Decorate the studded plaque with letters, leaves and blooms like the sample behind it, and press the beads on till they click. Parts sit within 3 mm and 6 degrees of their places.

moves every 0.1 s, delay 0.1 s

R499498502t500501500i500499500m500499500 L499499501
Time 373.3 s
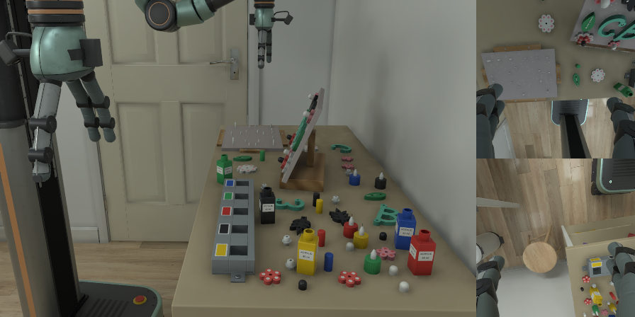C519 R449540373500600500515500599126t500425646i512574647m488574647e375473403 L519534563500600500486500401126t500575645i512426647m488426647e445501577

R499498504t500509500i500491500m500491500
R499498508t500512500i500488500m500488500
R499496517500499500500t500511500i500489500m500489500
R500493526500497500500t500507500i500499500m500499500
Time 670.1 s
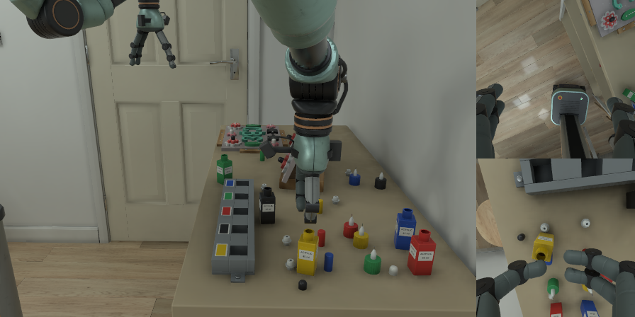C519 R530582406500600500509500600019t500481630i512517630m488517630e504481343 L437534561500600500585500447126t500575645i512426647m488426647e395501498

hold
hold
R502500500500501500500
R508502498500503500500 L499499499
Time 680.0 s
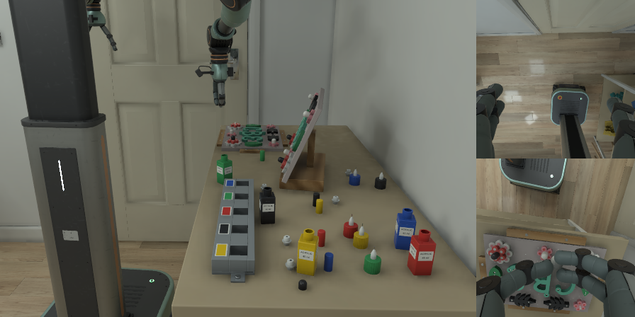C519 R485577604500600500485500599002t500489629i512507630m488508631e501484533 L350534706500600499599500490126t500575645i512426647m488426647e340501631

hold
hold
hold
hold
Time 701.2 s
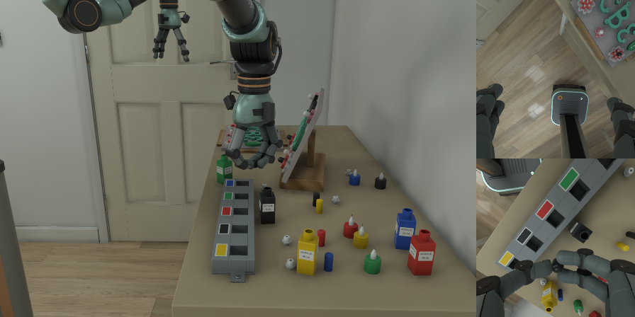C519 R508570439500600501574499568004t500488629i512509630m488509630e479467375 L443534604500600500574500433126t500575645i512426647m488426647e391501549

B533525567
B536527572
B538530577
B539531580
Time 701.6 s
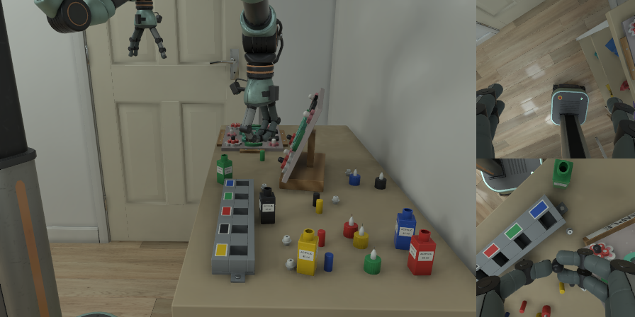C519 R512570483500600500559500581004t500488629i512509630m488509630e496467413 L416534632500600500586500448126t500575645i512426647m488426647e376501567

B541533585
B541532584
B541533583
B540531580
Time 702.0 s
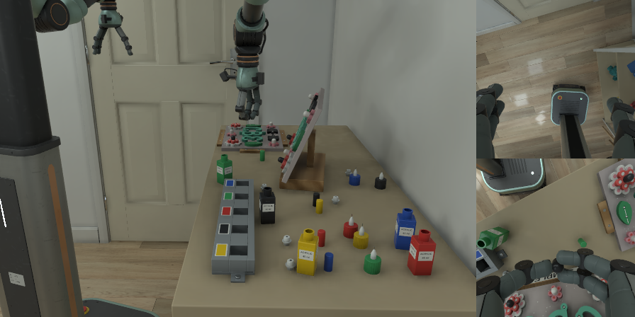C519 R505570536500600500538500593004t500488629i512509630m488509630e506467463 L375534658500600500596500470126t500575645i512426647m488426647e353501585

B537529576
B535527572
B531524564
B528521556
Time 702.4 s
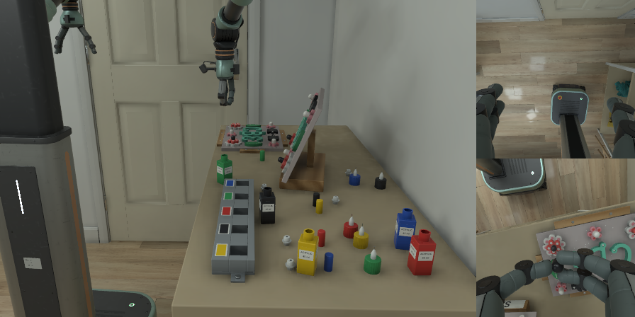C519 R488570580500600500517500599004t500488629i512509630m488509630e505466511 L335534672500600499600500492126t500575645i512426647m488426647e329501596

B524518548
B519514537
B514510527
B508505516
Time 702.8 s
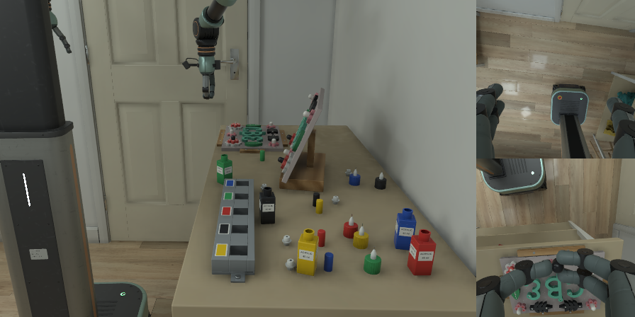C519 R473570605500600500504500600004t500488629i512509630m488509630e498466541 L310534676500600499600500505126t500575645i512426647m488426647e312501600

hold
hold
hold
hold
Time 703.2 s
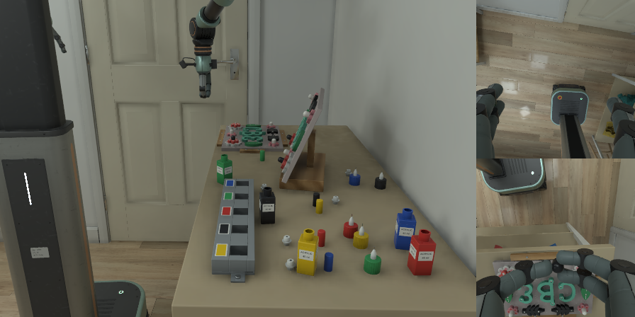C519 R471570608500600500502500600004t500488629i512509630m488509630e496466547 L307534675500600500600500506126t500575645i512426647m488426647e309501600

hold
hold
hold
hold
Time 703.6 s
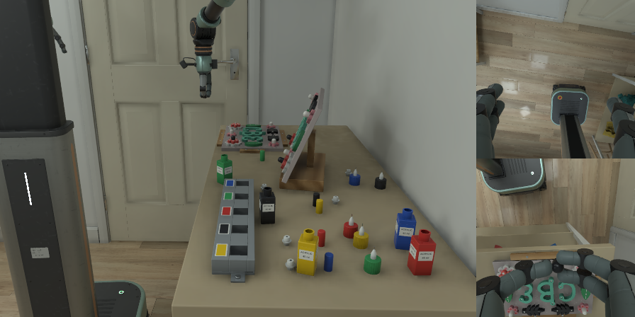C519 R471570608500600500502500600004t500488629i512509630m488509630e496467547 L307534676500600499600500506126t500575645i512426647m488426647e309501601

hold
hold
R504501501
R509504505499500500500
